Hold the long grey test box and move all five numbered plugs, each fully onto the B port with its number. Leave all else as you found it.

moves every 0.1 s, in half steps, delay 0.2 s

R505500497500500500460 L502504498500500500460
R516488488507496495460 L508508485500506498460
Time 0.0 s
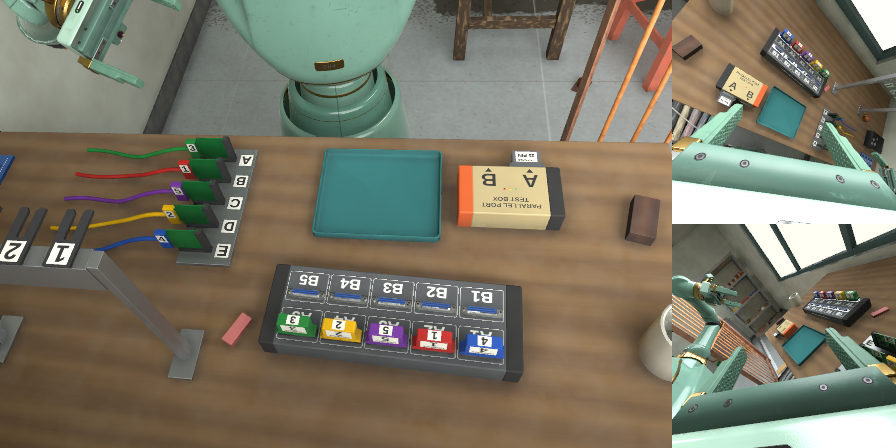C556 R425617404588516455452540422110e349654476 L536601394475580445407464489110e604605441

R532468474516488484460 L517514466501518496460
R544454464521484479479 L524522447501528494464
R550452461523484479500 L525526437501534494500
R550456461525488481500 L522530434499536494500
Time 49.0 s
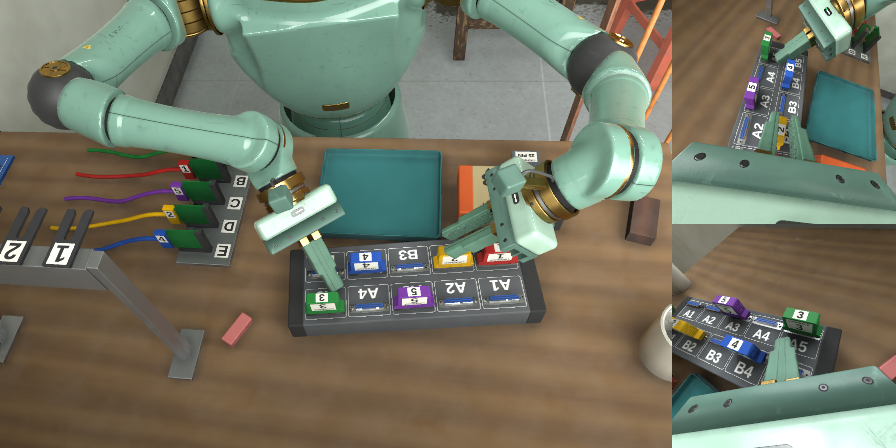C556 R480667332540560431413500450000e392626391 L520656340428569499499500600030e582646404

L444510441501498478500
L451510446499498480500
L464508456498498484500
L480506473
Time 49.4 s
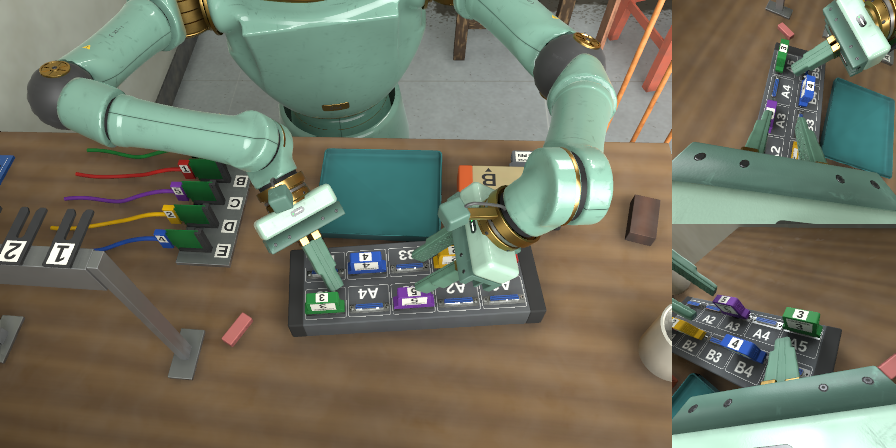C556 R480667332540560431413500450000e392626391 L509656330438578500499499600034e567638396

L494506487499500496500
hold
hold
R501518494502500500500 L503520494
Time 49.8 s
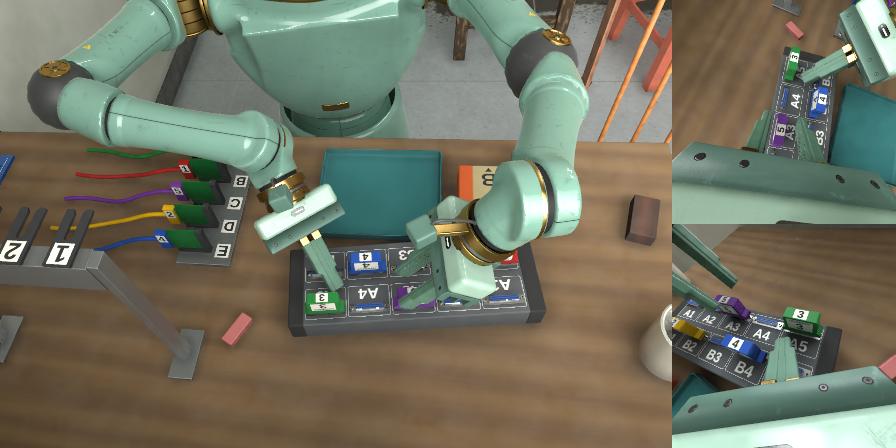C556 R481667332540560431413500450000e392626391 L505657326443582499499500600034e556633393

R503520494498500500500e492502503 L505536495502498502500
R503526494e490506503 L505544495
R503534496 L505540497502500500494
R501540496 L503534496
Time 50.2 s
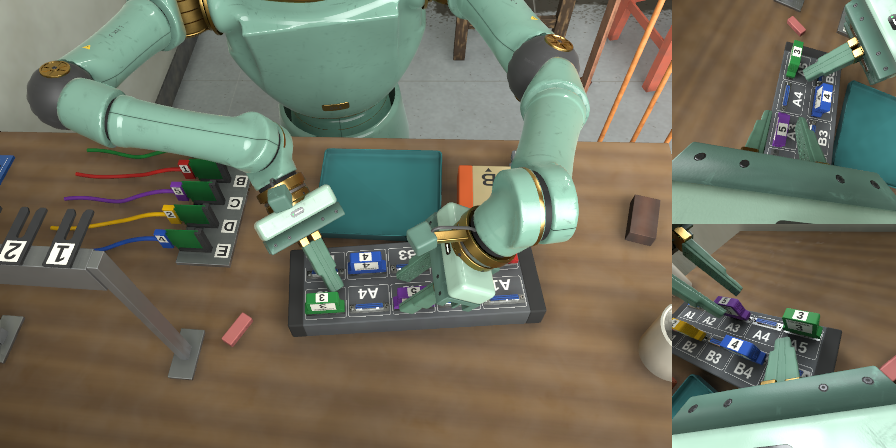C556 R481667332541557429413500450000e392625391 L505662326442582499498500600034e558637393

R501546496 L501528494500500500487
R501548496 L501518490
R499548496 L501512490
L501510492
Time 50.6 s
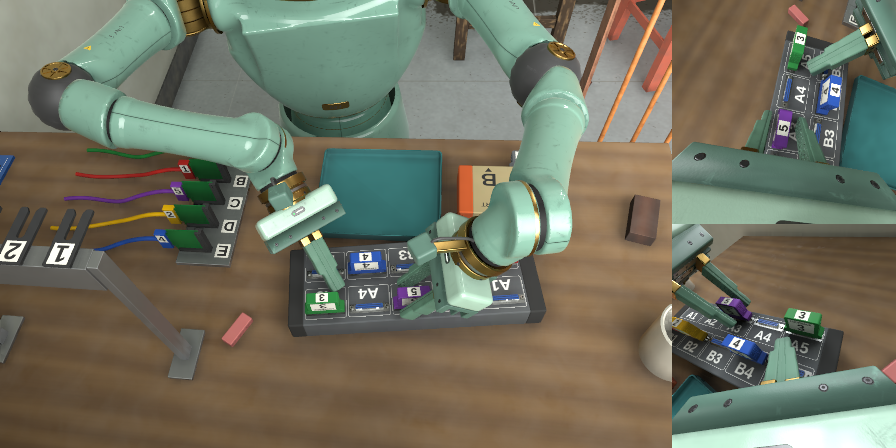C556 R481667332542555428414500450000e392627391 L505666326443582499498500600021e559640393

hold
hold
L503506492502500500479
hold
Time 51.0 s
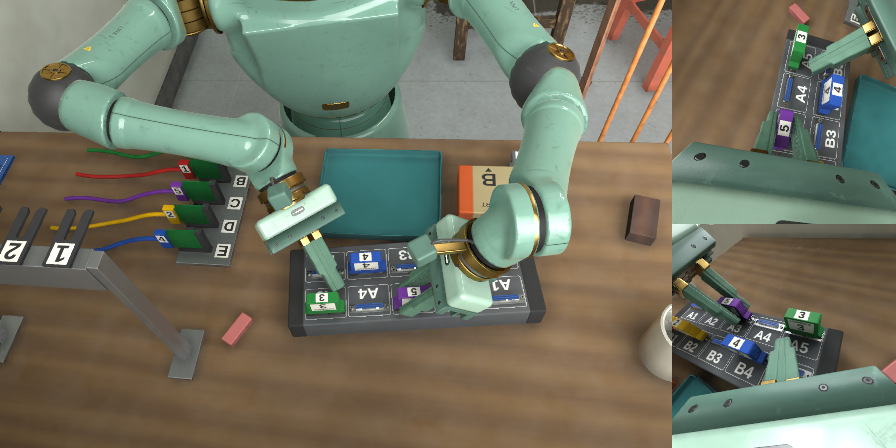C556 R481667332542555428414500450000e391627391 L505667326443582499498500600021e559640393

hold
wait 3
L503496496
L503482496
L503462496
